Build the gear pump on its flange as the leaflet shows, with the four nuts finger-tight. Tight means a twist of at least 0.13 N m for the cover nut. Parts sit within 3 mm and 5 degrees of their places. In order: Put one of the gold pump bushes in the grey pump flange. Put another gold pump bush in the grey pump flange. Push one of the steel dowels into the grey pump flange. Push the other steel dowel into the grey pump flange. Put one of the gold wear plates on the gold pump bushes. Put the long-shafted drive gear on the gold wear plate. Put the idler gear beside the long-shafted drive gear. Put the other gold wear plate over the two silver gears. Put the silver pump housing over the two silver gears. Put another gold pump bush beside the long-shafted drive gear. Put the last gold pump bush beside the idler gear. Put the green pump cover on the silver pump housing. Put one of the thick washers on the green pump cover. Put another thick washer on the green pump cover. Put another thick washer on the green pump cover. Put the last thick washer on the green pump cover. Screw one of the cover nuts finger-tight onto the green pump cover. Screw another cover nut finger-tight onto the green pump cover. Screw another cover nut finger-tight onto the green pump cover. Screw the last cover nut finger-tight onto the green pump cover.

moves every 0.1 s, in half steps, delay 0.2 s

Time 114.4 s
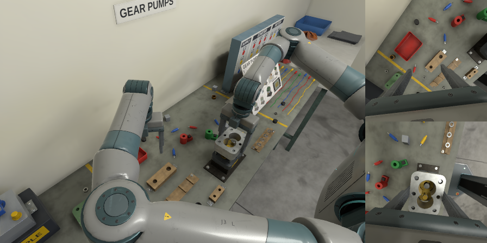C544 R558663388500600500574500433095e612581452 L474654370500600500599500514098e478588285

R502508499e498510501
R504508498e498510501
R504508498e498510501
R504508498e498510501
R504508498e498510501
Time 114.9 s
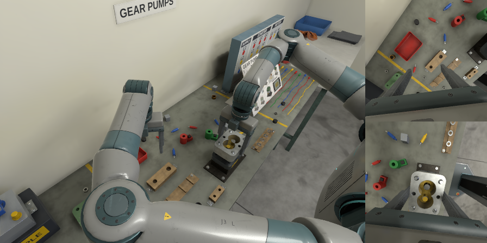C544 R558666388500600500574500433095e612583452 L474654370500600500599500514098e478588285

R504508498e498510501
R502508499e498512501
R502506499e497510499
R504508498e501508502
R504508498e501510502
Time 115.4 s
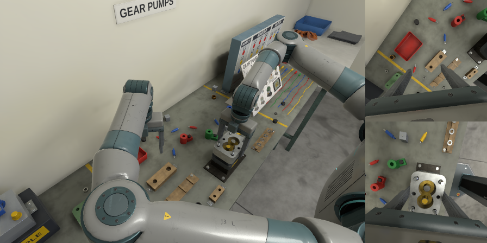C544 R558670389500600500575500433095e612585452 L474654370500600500599500514098e478588285

R504506498e502512504
R504506498e497508499
R504508498e497506499
R504506498
hold
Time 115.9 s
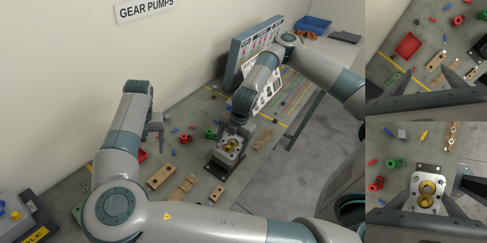C544 R558673389500600500575500433095e611587452 L474654370500600500599500514098e478588285

R504496498
hold
hold
R504500498500502500512
hold
hold
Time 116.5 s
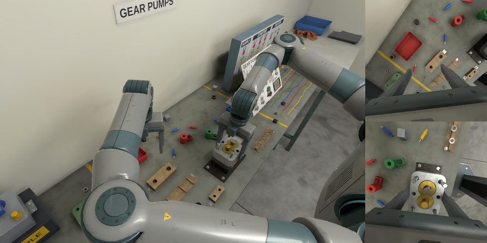C544 R558674388500600500574500433107e611587452 L474654370500600500599500514098e478588285

R503500501500500500500
hold
hold
hold
hold
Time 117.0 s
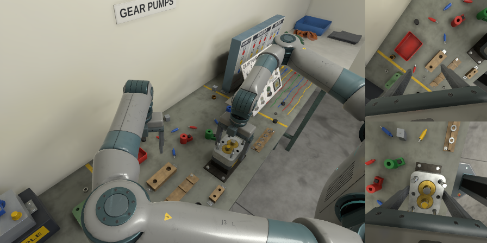C544 R558674389500600500574500433107e611587452 L474654370500600500599500514098e478588285

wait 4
R503478501 L483504501504500500460
R503456501 L461514505507500501460
R502430499 L429530509510500502460
R502414499 L404540512512500503482
R503404501 L389548513514500502500
R503406512e524442500 L383552515516500501500e498538514
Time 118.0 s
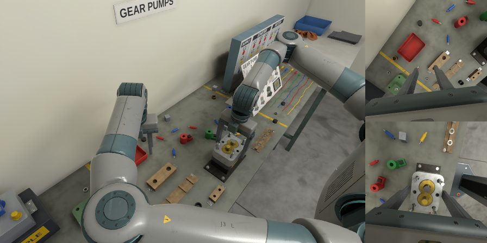C544 R558666389500600500574500433107e613581452 L466657371500600504599500513044e478591284

R509426547500502500500 L382556513512500503500
R512450587500506500500 L382560513
R518474618500508500500 L389566513
R519488630500508500500 L400570514
R518498633500508500500 L427568510
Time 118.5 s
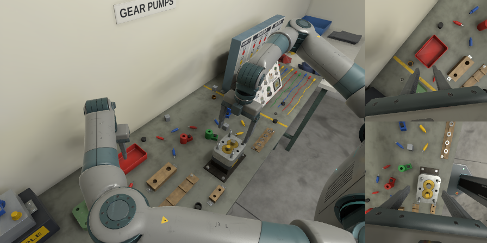C544 R559650398500600500573500431107e624574456 L440670374500599512599499513044e479600291

R518502631500508500500e578520530 L457560503
R518504631500508500500e571518524 L482536500
R519504630502508499500e562518519 L495516498
R519506630503508501500e556518516
R518508631503508501500
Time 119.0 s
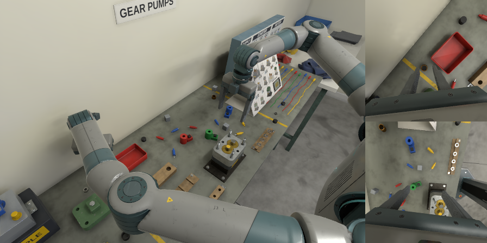C544 R563650427500600499569499427107e642578462 L428683376499599512599499513044e481607300

R518510631503508501500
R516510632502508499500
R517510629502506499500
R516510623500506500500
R515508601503506501500
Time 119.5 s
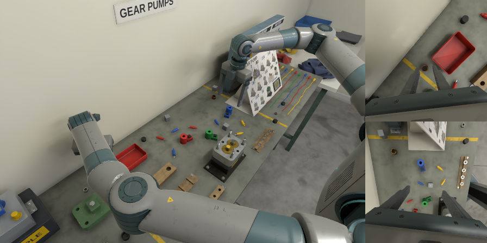C544 R566652455500600499564499423107e652582465 L428683376498599512599500513044e481607300

R512506576
R506502546503504501500
hold
hold
hold
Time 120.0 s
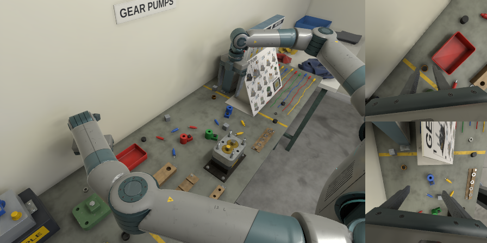C544 R568654474500600499562500421107e654584465 L428683376498599512599500513044e481607300

hold
hold
hold
R500496496
hold
hold
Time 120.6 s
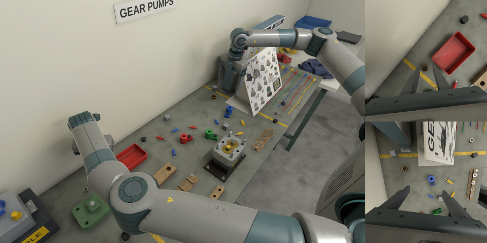C544 R568654474500600500561500421107e654584465 L428683376498599512599500513044e481607300

R501498497
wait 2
L499506498
L496516497
L494528496
L494536496
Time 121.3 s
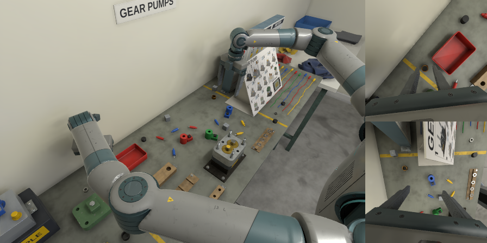C544 R568654474500600500561500421107e653584465 L427684376499599512599500513044e482607301

L496534497
L501528497
L503516496
L503508496
hold
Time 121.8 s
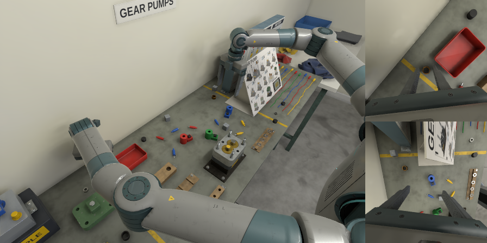C544 R568654474500600500561500421107e653584465 L426691376499599512599500513044e483611303

hold
hold
L504496498500500500460
L504496498500500500460
L503496496500500500470
hold
